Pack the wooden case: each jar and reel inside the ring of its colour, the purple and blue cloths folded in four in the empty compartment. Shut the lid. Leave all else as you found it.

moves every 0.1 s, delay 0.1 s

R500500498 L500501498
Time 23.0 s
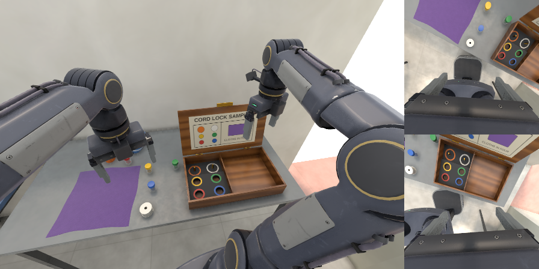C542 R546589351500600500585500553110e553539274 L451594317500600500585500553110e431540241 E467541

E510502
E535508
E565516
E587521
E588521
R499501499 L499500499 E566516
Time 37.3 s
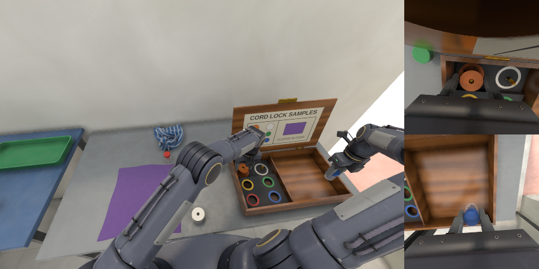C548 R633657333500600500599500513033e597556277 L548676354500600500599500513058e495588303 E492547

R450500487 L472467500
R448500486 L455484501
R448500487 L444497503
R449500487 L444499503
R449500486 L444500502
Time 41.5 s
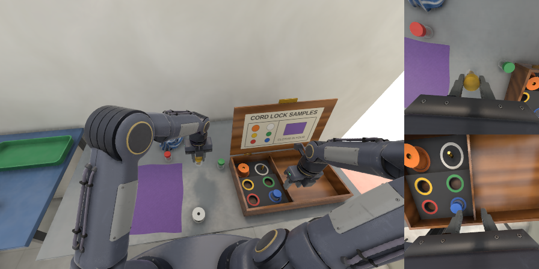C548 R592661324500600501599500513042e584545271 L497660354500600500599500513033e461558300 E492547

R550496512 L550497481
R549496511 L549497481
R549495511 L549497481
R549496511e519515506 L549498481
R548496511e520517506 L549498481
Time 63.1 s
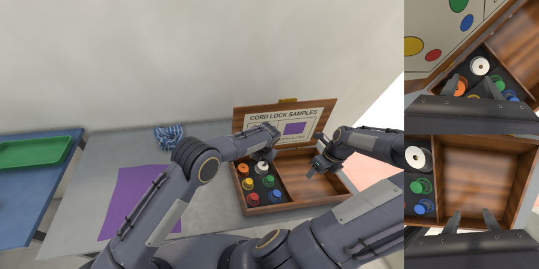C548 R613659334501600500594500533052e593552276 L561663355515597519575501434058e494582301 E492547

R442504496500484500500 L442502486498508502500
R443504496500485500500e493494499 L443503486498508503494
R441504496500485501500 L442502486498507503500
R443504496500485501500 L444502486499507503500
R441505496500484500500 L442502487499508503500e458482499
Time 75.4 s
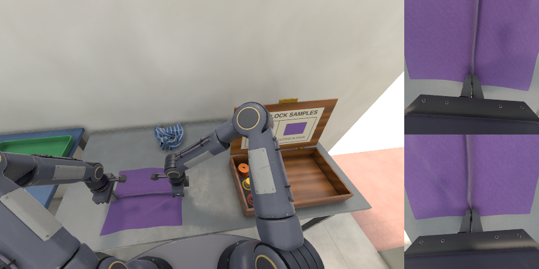C548 R473687328500600500491500600003e534580331 L400687322500600500509500400002e397561283 E492547

R502502499 L501498499
R502501499 L501498499
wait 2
L501500499
hold
L501500499
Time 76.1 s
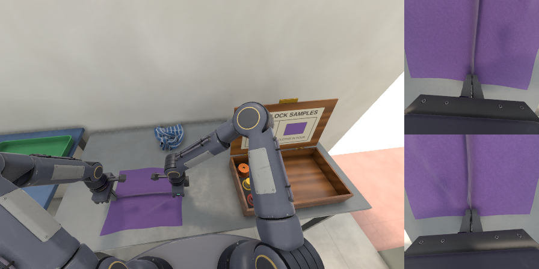C548 R474687328500600500491500600002e534579330 L400686322500600500509500400002e397561282 E492547

R505493499 L505492498
R511480497500499500500e516487495 L511480496
R517465496e527478490 L519466494
R523456494500499500500e534471484 L525455492500499500500
R527452493e537468479 L529452490
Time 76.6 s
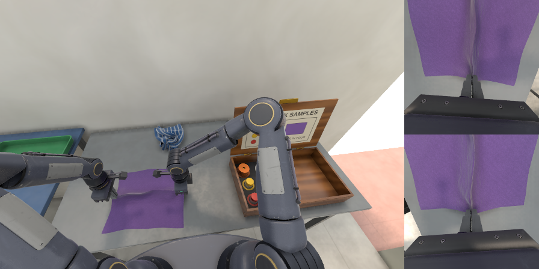C548 R479677327500600500490500599002e540574328 L405676320500600500509500400002e400555277 E492547

R530452492500499500500 L532452490500499500500
R533455492 L535455489500499500500
R536457491500499500500 L537457488
R538458491500498500500 L539459488500498500500
R539460492 L540460489
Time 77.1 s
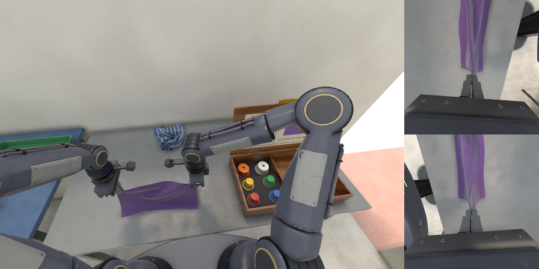C548 R495653323500600501488499599002e560558314 L422652315500600500511500401002e410543259 E492547

R528482507499499499500 L529482503
R511512527 L511512525
R498533542e494527535 L498534542
R494539545 L494540546
R495540543 L494540543
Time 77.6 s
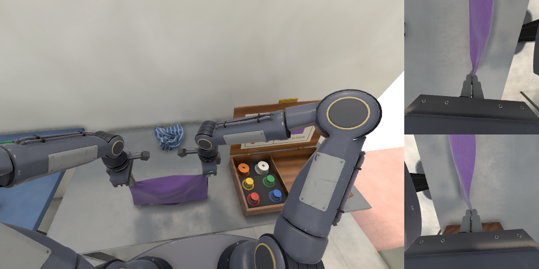C548 R503653333501600499487501599002e569557309 L431652324500600499513499401002e411543264 E492547

R495540541 L494540541
R494540539 L494539539
R494538537 L494538536
R495537534 L494537534
R495537533e489534521 L495538533
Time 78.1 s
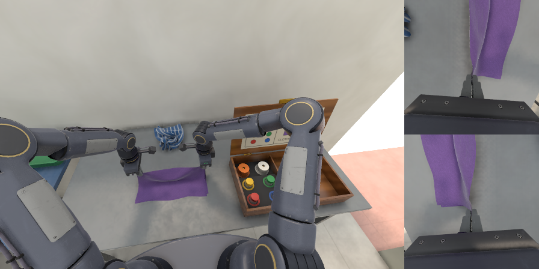C548 R501673354501600499487501599002e562573325 L428672344500600500513500401002e409557290 E492547

R496534529 L496533529
R497529524501500500516 L497528524500500500516
R498517514 L498517514
R499507506 L499508505
hold
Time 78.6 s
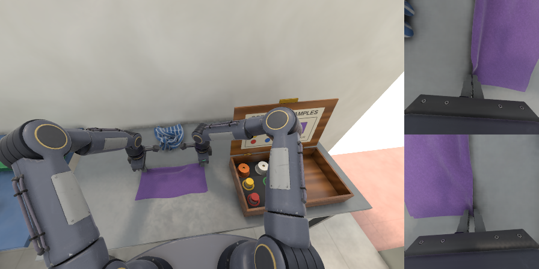C548 R499686365501600500487501599017e557587333 L426685356500600499513499401002e409572303 E492547

R501500499
hold
hold
R499501505 L500500505
R498501513 L498500513
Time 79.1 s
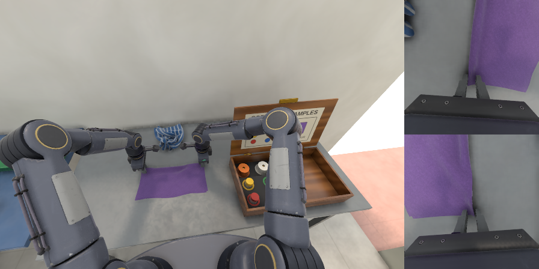C548 R499686366501600500487500599018e557587333 L426685357500600500513500401018e409572304 E492547

R498493514 L498493515
R498482511 L498482511
R499475505 L500475505
R500476502 L500476502
R500484500 L501484501
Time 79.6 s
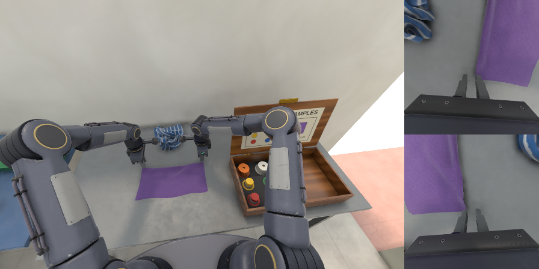C548 R498679372501600500487500599018e556586333 L426678362500600500513500401018e410571304 E492547

R500493500 L501493500
hold
L500501499
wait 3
L500501498
hold
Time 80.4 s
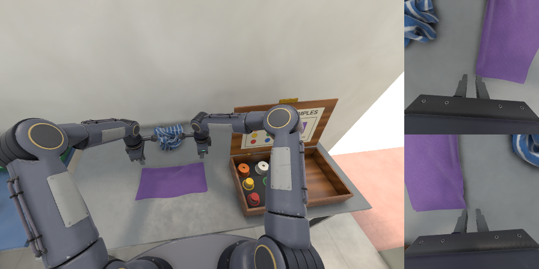C548 R498676372501600500487500599018e556584332 L426675362500600500513500401018e410569302 E492547

hold
hold
R496500499500494500538 L506500491500493500538
R490499499500487500500 L513499481500486500500
R484498498500480501500e493508505 L520497471500480500500
R481497498500476501500e491509505 L524497465500476500500
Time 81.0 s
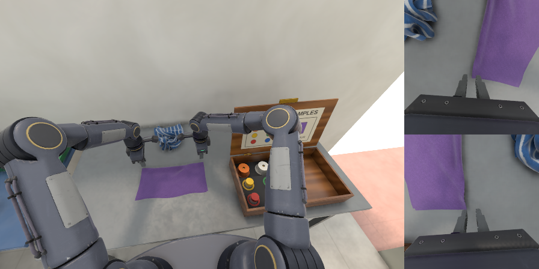C548 R496676372501600500478500598026e555585333 L428675359500600500522500402018e411567301 E492547

R480497498500474500500e488509505 L526497463500474500500
R480497498500473500500 L526497463500474500500
R480498497500473500500 L526497463500474500500
R480499496500474500500 L527498463500473500500
R480499496500474500500 L526499467500473500500
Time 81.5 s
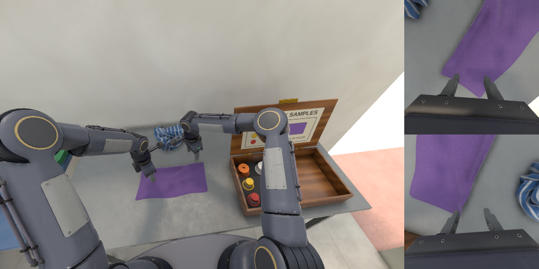C548 R486674371501600500437501578056e550589335 L440673341500600500562500422056e420556294 E492547

R481500495500474500500 L526500471500473500500
R481502493500474500500 L525502476500473500500
R479504490500473500500 L525504481500473500500
R478505487500473501500e488509502 L525506486499473500500
R479506485500474501500e488509502 L523507491499474500500
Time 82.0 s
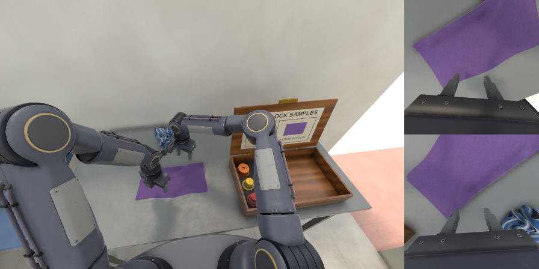C548 R475674368501600499409501540056e542592336 L453674327500600501591500459056e432549291 E492547

R480508484501474500500e487510502 L523508494500474500500
R480508484501474500500e486508501 L523508496500474500500
R483508485500477500500 L521508496500477500500
R486506488500482500500 L517507497500482500500
R492504493500490500500 L509504498501490500500
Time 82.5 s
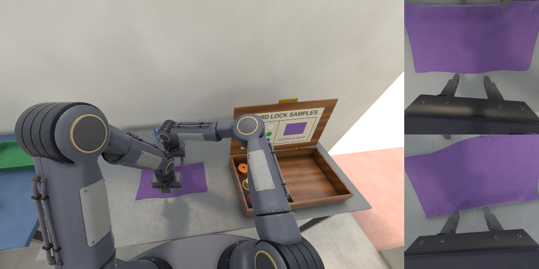C548 R465678361501600500400501496056e535596337 L465677324499600499600501504056e446550293 E492547

hold
L500500499500499499500
hold
L500501500500500500500
hold
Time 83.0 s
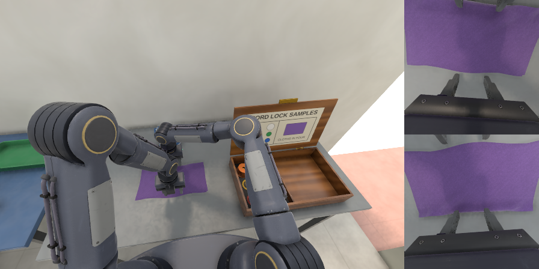C548 R463679360501600500401501487056e534597337 L467678324500600500599500514056e448550293 E492547

hold
R496506497500502501500 L495508496500502500500
R493513496500503501500 L490515495500504500500
R493519497500503501500 L490521495500504500500
R496519498 L494521497
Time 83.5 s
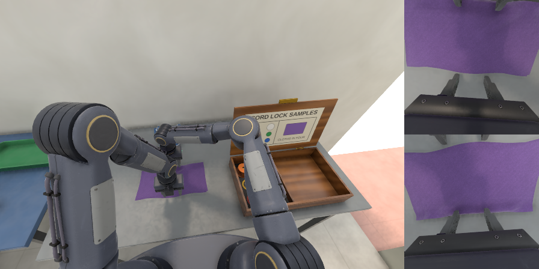C548 R461681359500600500401500489056e532599337 L465681323500600500599500511056e448552295 E492547

R499516498 L498517498
R500510499 L500511499
hold
R500503499
hold
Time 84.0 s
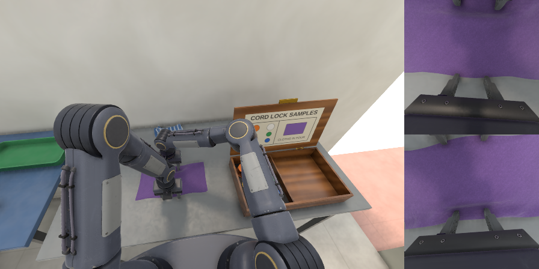C548 R460687359500600500400500490056e531602338 L464687323500600500600500509056e450556300 E492547

R501503499500500500490 L500502499500500500490
R501503499500500500490 L500503499500500500490
R501503499500500500490 L500503499500500500490
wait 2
R500503499500500500490 L500502499499500500490
hold
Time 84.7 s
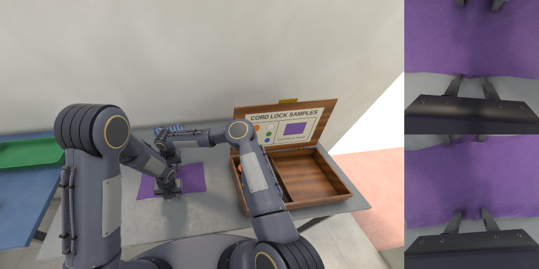C548 R460687359500600500400500490047e530602338 L464687323500600500600500509046e450556300 E492547

hold
hold
hold
hold
hold
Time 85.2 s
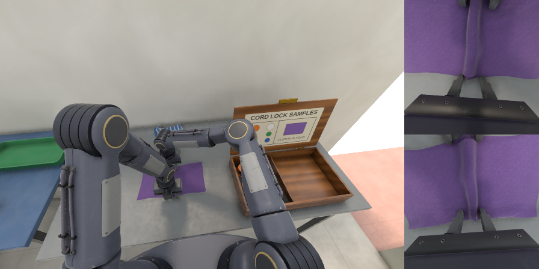C548 R460687359500600500400500490037e530602338 L464687323500600500600500509036e450556300 E492547

R501503499500500500490 L500503499500500500490
R501503499500500500490 L500503499500500500490
R501503499500500500490 L500503498500500500492
R500503499500500500490
R500503499500500500490
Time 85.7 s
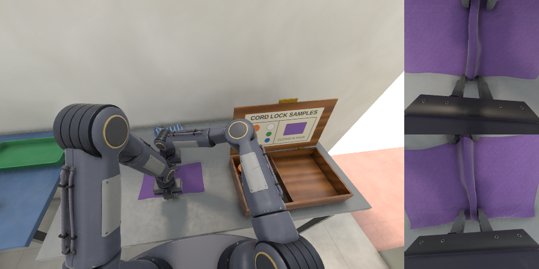C548 R460687359500600500400500491027e530602338 L464687323500600500600500509026e450556300 E492547

hold
R501503499
hold
R501503499500500500491 L500503499500500500491
R501503499500500500491 L500503499500500500491
